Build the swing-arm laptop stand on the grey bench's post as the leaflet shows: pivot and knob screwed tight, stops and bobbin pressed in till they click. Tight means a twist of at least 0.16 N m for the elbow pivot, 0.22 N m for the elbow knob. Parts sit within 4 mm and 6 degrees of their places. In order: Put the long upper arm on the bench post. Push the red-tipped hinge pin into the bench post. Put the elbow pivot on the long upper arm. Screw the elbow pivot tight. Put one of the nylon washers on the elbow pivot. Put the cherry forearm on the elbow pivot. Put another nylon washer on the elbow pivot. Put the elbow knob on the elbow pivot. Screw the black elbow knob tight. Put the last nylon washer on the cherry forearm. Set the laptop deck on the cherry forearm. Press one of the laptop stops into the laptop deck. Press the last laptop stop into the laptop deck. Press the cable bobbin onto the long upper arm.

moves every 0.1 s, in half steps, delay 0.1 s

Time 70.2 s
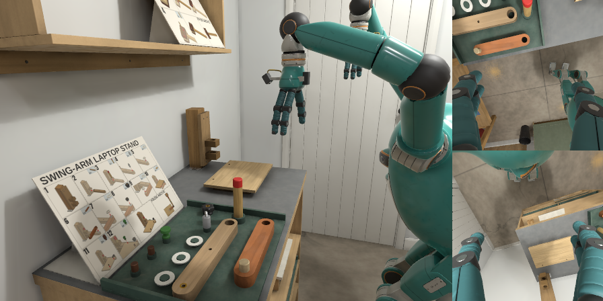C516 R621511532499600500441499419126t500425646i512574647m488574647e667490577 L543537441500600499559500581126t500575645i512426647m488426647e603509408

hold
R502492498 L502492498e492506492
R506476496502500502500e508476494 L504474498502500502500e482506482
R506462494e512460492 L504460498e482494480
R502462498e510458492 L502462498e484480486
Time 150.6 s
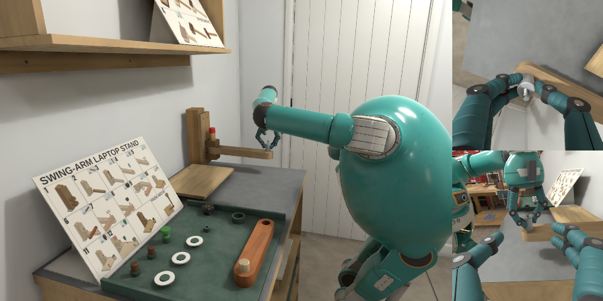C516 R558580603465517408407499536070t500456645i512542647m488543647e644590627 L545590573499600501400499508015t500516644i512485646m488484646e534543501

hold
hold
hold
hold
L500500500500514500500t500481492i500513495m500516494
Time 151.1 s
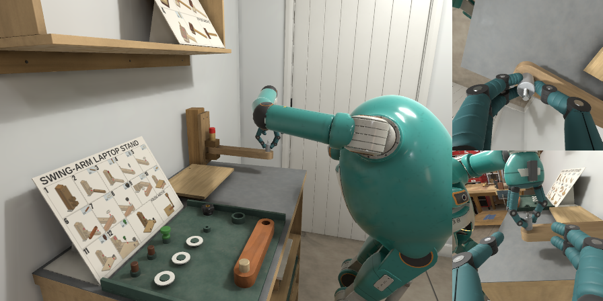C516 R558580603465517408407500536070t500456645i512542647m488543647e644590627 L545590573499600500400499493015t500516644i512485645m488484646e534543501

L500500500498528501500t500480491i500514495m500517493
L500500500498520501500
Lt500482492i500513495m500515494
Lt500480491i500515494m500517493
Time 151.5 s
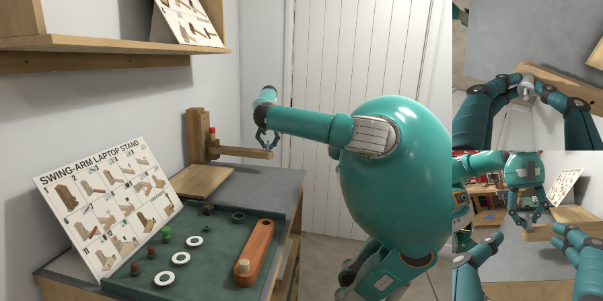C516 R558580603465517408407500536070t500456645i512542647m488543647e644590627 L545590573499600500400499506014t500516644i512485646m488484646e534543501

hold
L500500500500504500500
L500500500500518500500
L500500500500528500500
L500500500500522500500
hold
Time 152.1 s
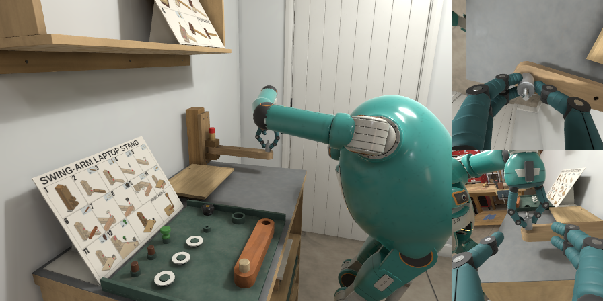C516 R558580603465517408407500536070t500456645i512542647m488543647e644590627 L545590573499600500402499519015t500516644i512485646m488484646e534543501

hold
L500500500500500500500t500485493i500512495m500513495
L501500502500498500500t500495498i500504499m500504499
Lt500501500i500499500m500499500
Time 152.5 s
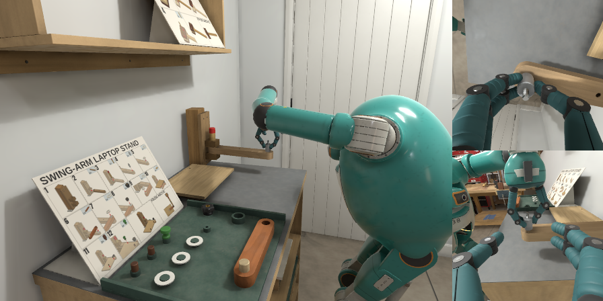C516 R558580603465517408407500536070t500456645i512542647m488543647e644590627 L545590573499600500402499519015t500516644i512485646m488484646e534543501

L500500500501504502500t500502500i500498500m500498500
L500500500500502500500t500503500i500497500m500497500
L500500500500498500500t500503500i500496500m500496500
L500500500500500500500t500513501i500486501m500486500
